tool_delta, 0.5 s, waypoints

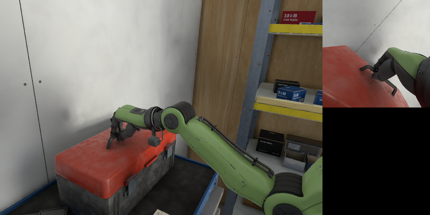R -120 296 578, -43 82 37, -76 -55 35, 4, tips 15 35 125, 21 55 127, 4 54 126, -13 54 123. Camera 489, 1 33 94, 100 -4 0

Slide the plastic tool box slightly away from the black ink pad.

R500499500500500500496t501513495i499491495m500493498r501498498
